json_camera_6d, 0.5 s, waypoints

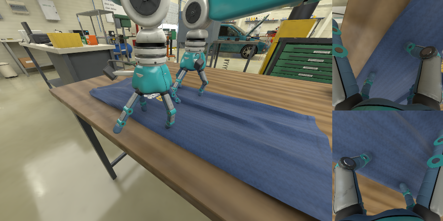R 88 -82 418, 0 82 57, -68 -42 60, 80, tips 0 -47 123, 96 0 109, 0 47 123, -96 0 109. L -29 12 286, 0 83 56, -69 -41 60, 81, tips 0 47 123, 96 0 109, 0 -47 123, -90 0 114. Base. Head 0 34. Camera 192, 0 -82 -57
{"right": {"position": [0.088, -0.082, 0.418], "rotation": [-0.730, 0.390, -0.562, -0.684, -0.415, 0.600], "gripper": 0.080, "thumb": [0.000, -0.047, 0.123], "index": [0.096, 0.000, 0.109], "middle": [0.000, 0.047, 0.123], "ring": [-0.096, 0.000, 0.109]}, "left": {"position": [-0.029, 0.012, 0.286], "rotation": [-0.727, 0.382, -0.571, -0.687, -0.409, 0.601], "gripper": 0.081, "thumb": [0.000, 0.047, 0.123], "index": [0.096, 0.000, 0.109], "middle": [0.000, -0.047, 0.123], "ring": [-0.090, 0.000, 0.114]}, "base": [0.000, 0.000, 0.000], "head": [0.001, 0.601]}

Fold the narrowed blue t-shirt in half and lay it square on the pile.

{"right": {"position": [0.087, -0.077, 0.421], "rotation": [-0.730, 0.390, -0.562, -0.684, -0.415, 0.600], "gripper": 0.080, "thumb": [0.000, -0.046, 0.123], "index": [0.097, 0.000, 0.109], "middle": [0.000, 0.047, 0.123], "ring": [-0.096, 0.000, 0.109]}, "left": {"position": [-0.029, 0.017, 0.290], "rotation": [-0.727, 0.383, -0.570, -0.687, -0.409, 0.601], "gripper": 0.080, "thumb": [0.000, 0.047, 0.123], "index": [0.096, 0.000, 0.108], "middle": [0.000, -0.046, 0.123], "ring": [-0.094, 0.000, 0.110]}, "base": [0.000, 0.000, 0.000], "head": [0.001, 0.601]}
